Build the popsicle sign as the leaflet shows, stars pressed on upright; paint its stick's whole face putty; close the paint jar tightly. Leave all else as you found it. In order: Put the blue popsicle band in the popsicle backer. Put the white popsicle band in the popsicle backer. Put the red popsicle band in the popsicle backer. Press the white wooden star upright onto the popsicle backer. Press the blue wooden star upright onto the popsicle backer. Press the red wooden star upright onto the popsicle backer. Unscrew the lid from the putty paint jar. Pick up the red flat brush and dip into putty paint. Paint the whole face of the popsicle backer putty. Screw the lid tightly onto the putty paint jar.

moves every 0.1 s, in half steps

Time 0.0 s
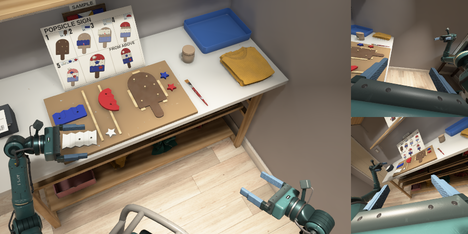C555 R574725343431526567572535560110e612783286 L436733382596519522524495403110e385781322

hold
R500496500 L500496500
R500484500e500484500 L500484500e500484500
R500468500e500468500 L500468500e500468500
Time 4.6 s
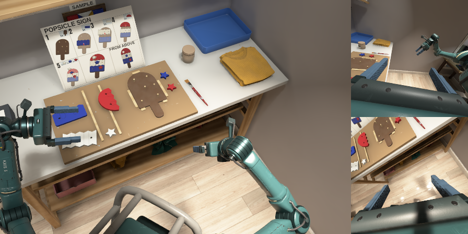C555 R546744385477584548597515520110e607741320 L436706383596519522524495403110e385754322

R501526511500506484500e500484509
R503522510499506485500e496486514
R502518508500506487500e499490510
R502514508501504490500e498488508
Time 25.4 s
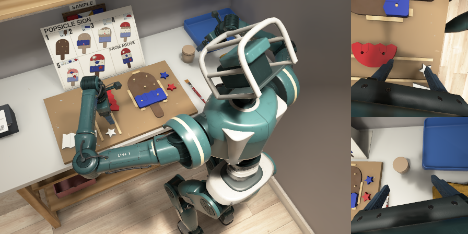C555 R553751532468587538576500565110e638737508 L443771435517598506527502404082e442730359

L400500419491512520500
L401500420493512521500
L407500426493512521500
L425498442494510517500
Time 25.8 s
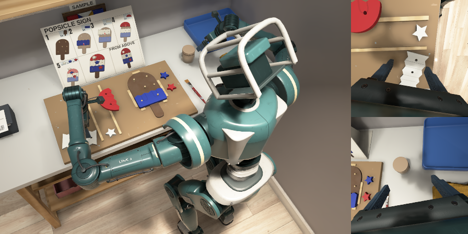C555 R553751531468587538576500565110e638737508 L422771418502600500518500402082e444726348

L448498459496506510500
L473500479497502506500
L493500493
L500500500
hold
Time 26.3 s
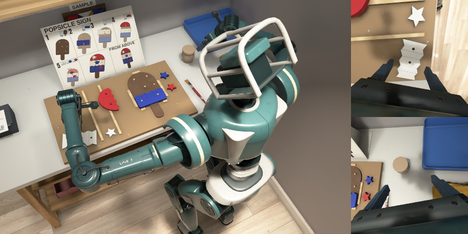C555 R553751532468587538576500565110e638737508 L417771414499600499516499401082e445724345

hold
hold
L503520497
L504538496501502499500
L506546494
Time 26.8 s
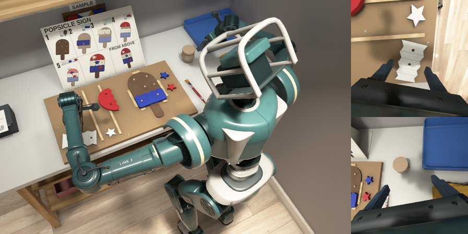C555 R553751532468587538576500565110e638737508 L418775414499600499516499401082e445725344

L504544496
L503538497
L501528499
L500514500
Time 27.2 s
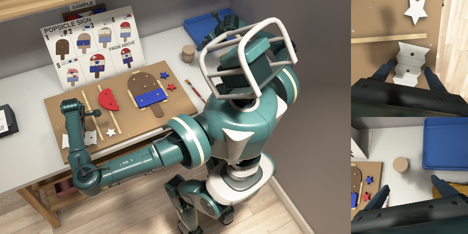C555 R553751532468587538576500565110e638737508 L419782413500600499515499401082e446726343

hold
L501500501
L501500501500500500460
L500500500500500500460
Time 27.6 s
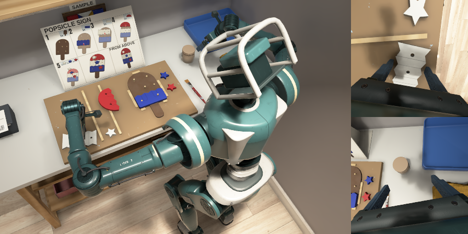C555 R553751532468587538576500565110e638737508 L419783413500600499515499401079e446726343

L500500500500500500460
L500500500500500500460
L500500500500500500490
L500500500500500500490
L500496500500500500490
